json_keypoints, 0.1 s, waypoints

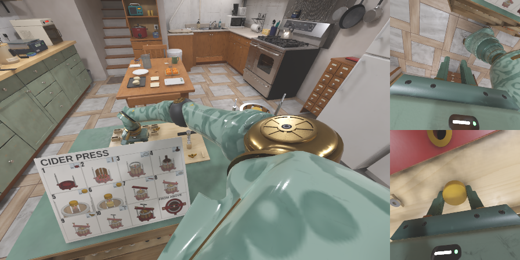R 590 -322 22, 0 2 -100, 78 63 1, 50. L 376 263 350, -1 0 -100, -66 -75 0, 26. Base. Head -58 42. Camera 92 -70 589, 40 -63 -67, -84 -54 0
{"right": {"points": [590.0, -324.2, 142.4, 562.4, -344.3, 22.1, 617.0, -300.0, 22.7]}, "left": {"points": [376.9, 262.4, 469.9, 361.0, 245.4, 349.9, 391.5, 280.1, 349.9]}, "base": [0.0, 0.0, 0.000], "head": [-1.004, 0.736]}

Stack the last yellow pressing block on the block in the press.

{"right": {"points": [589.1, -324.9, 161.8, 565.5, -342.9, 41.7, 612.6, -305.3, 41.9]}, "left": {"points": [375.9, 262.3, 469.9, 360.2, 245.2, 349.9, 391.2, 280.2, 350.0]}, "base": [0.2, -0.1, 0.000], "head": [-0.998, 0.735]}
